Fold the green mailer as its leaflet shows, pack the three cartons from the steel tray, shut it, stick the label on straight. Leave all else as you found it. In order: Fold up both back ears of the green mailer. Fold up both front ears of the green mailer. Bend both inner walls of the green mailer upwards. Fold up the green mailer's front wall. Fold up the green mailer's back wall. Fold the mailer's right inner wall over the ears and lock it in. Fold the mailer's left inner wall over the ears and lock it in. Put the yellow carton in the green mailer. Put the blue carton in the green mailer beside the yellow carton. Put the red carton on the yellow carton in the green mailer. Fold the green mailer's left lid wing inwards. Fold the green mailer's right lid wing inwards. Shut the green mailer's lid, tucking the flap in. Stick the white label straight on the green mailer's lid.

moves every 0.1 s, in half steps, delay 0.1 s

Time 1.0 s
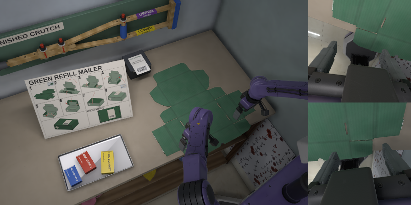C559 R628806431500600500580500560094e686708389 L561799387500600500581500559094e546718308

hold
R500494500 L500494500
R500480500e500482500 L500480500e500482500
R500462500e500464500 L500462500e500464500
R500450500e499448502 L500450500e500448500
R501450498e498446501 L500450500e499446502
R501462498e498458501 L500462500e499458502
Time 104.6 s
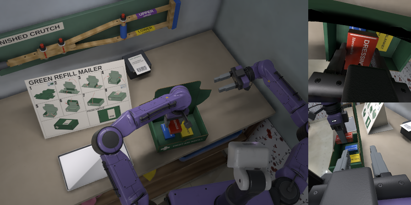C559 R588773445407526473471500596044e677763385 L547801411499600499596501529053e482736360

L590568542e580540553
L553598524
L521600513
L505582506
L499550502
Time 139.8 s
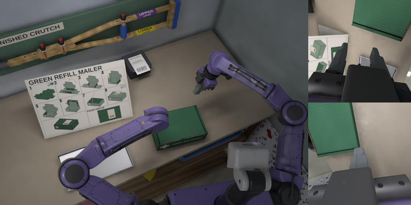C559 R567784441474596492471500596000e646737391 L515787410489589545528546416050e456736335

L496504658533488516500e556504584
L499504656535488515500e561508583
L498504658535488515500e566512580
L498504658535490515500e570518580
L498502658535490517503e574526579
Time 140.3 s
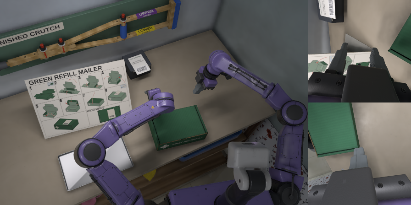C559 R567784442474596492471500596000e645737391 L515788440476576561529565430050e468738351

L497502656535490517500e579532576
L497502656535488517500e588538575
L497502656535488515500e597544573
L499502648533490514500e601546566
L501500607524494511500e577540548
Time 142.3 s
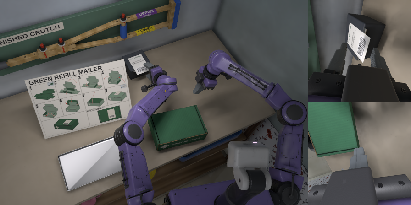C559 R567784442474596492471500596000e645737391 L512803486459550576524586456053e496756372

L490512518
hold
hold
L500500500500500500460
L500500500500500500460
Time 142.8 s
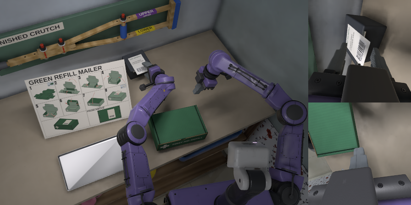C559 R567784442474596492471500596000e645737391 L510805488459550576524587456052e498758373

L500500500500500500462
hold
L501502498
hold
hold
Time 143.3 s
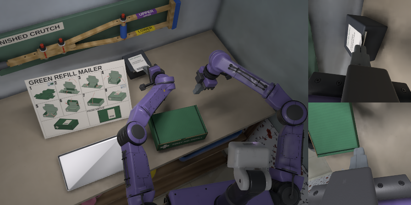C559 R567784442474596492471500596000e645737391 L510805489459550577523587456000e498758373

L501480496e494496500
L504452495e488482492
L509412484e481460488
L518388468e476440482
L537402438500504500500e460432473
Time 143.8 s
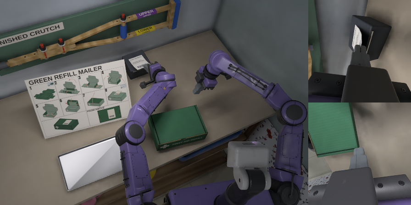C559 R567784442474596492471500596000e645737391 L511795487459550576524587456000e495753371

L556432410500506500500e452434467
L571466388500508500500e448442464
L579482376500508500500e458450466
L581492370500510500500e466454469
L583496368500510500500e477456472
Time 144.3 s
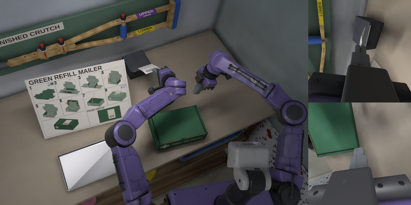C559 R567784442474596492471500596000e645737391 L524786467463550579521587455000e487742365

L583498368500510500500e489458476
L583500368498510499500e498458479
L583500368498508499500e508458481
L583500368498508499500e517458484
L584498367500508500500e527456485
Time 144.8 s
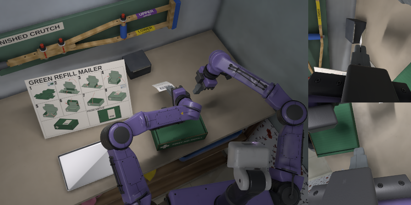C559 R567784442474596492471500596000e645737391 L540785442469550581519587454000e486733361

L584498367499510502500e538454486
L584498367499510502500e548450487
L580502374498510501500e554452487
L564518398e554466495
L544534430498504499500
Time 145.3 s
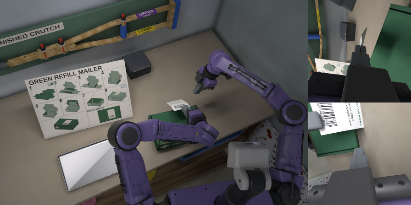C559 R567784441474596492471500596000e645737391 L556785417474550583515587453000e494724358

R500500500 L522534461
hold
hold
hold
hold
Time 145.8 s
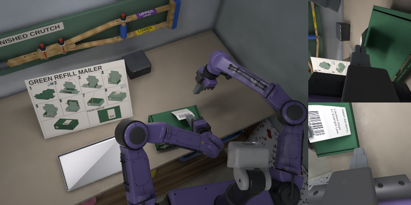C559 R567784442474596492471500596000e645737391 L559789412475550583515586452000e498724359

L502500501
L501500498
L501502490
R501504496501500498500 L501504482
R504524478503500489500 L503514478
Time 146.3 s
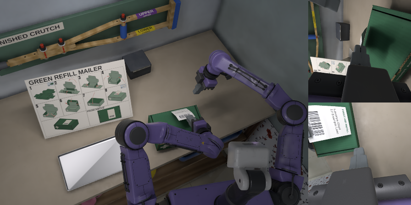C559 R567784441474596492471500596000e645737391 L559789411475550583515586452000e498723358

R511550457507500475500 L504522478
R513570441510498466500e502486492 L504532478e518506510
R509576434511498464500e493488496 L506536479
R478568441508498473500 L506542479
R441556453505500485500 L506544481
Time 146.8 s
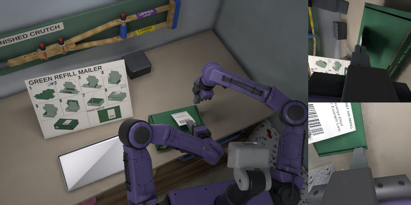C559 R568796432492600498471500596000e645735390 L560795407475550583515587452000e502724360

R412548461 L505546483
R402544466 L502544486
R420542474 L501532490
R449542483500500500500e458522508
R477538493
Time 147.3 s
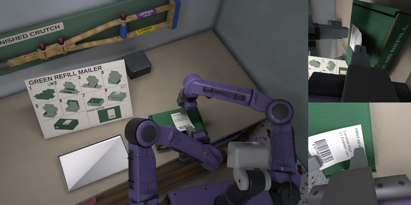C559 R553805426495600498471500596000e631736392 L560802405475550583515586452000e506725362

R492532498 L502502499500500500514
R498522499
hold
hold
L500498500498500499500
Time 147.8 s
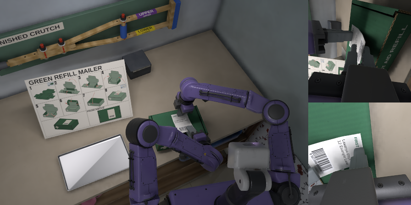C559 R552808425495600499471499596000e630738393 L561802404475550583515587452014e507725362

L503490489489502497500
L504478474477502493500e459498492
L491470466467504490503e421502487
L474466469460508486505
L455466476458514485500
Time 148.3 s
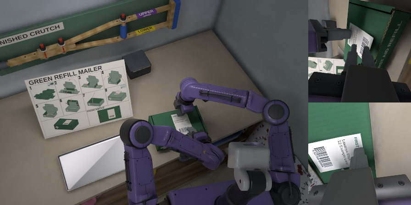C559 R552808425495600499471499596000e630738393 L560799400479563575517578440019e497725360

L439466482457516483510
L421468485459516484500e343550440
R501506498498500499510 L403468488460512482516e345558424
R502492494498500499507 L386468491463506483500e356562411
R503480489498500499528 L375468494465502483516e372560399
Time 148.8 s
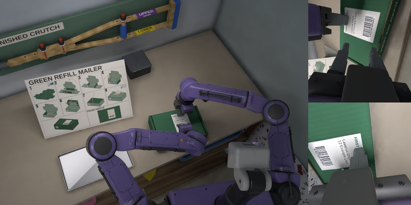C559 R552808425495600499471500596004e630738393 L545792397493583556519556420045e467734348

R507478477 L368468494467498484500e392558394
R510482466 L367468491469496486517e410554396
R510498467 L365466491469496486500
R506512479 L365466491469496486516
R502520492 L364466495469496486500
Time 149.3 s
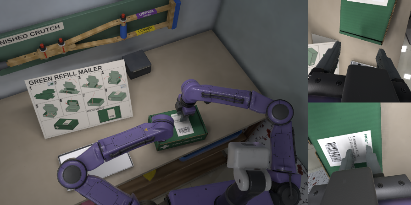C559 R553806420495600499471500596028e633735392 L519786395502593537525536410094e449745328

R501524498 L370468494469496486500
R500518500 L404476494
R502508499 L445486496487498494500
R503492497 L477494499494498498500
R505478491
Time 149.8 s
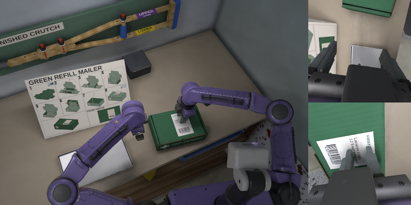C559 R553808420495600499471500596028e633736392 L502781394508597524528521406094e445749319

R511476472
R514482454e528480490 L500500500
R517496443e530486492
R516508448
R510522466
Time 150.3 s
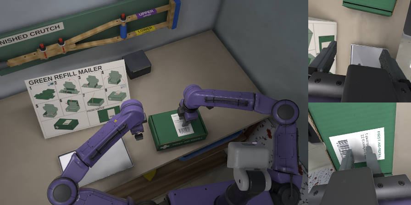C559 R556806412495600499471500596028e637733390 L502781394508597524529521407094e445749319

R506528481
R502524492
hold
R501508498
hold
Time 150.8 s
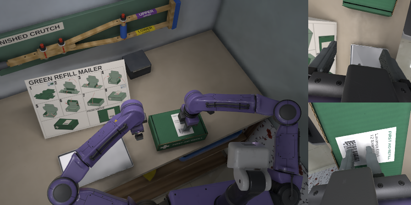C559 R556809410495600499471499596028e638733390 L502781394508597524529521407094e445749319

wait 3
L499500502
hold
hold
R503468503
R512432508498500501517
R541410516499500504500e549474481
R573414520498500506519
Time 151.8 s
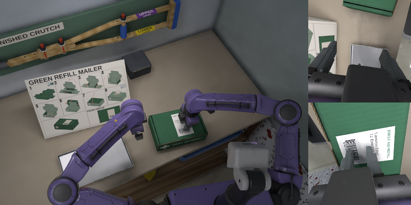C559 R557803411495600499471500596045e640730388 L502782395508597524529521407094e445749319

R601432524498500508500
R617448529498500508516
R622454531496500507500e612510467
R625456529496500505516e609516464
R624456527496500505500e602520460 L500500500
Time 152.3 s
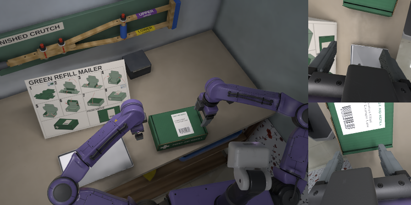C559 R577791416490599497471499596092e661730383 L502782395508597524529521407094e445749319

R620458526498500506500e592520459
R588470520
R551482511
hold
hold
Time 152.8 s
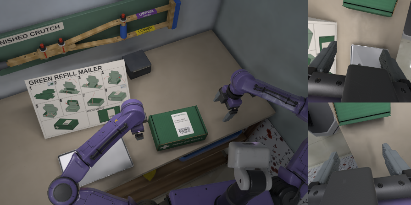C559 R595784420487599497471499596094e673733377 L502781395508597524529521407094e445748319

hold
R502500501
hold
hold
hold
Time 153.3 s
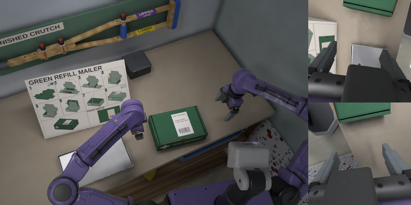C559 R595784420487599496471500596094e673733377 L502782395508597524529521407094e445748319

hold
hold
hold
hold
hold
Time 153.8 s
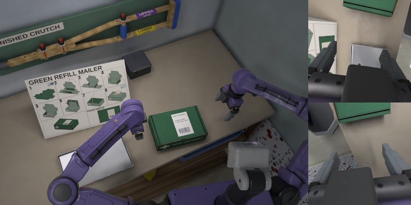C559 R595784420487599496471500596094e673733377 L502782395508597524529521407094e445748319

hold
hold
hold
hold
hold
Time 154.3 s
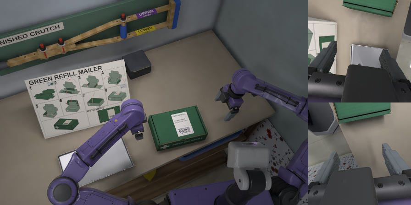C559 R595784420487599496471500596094e673733377 L502782395508597524529521407094e445748319

done
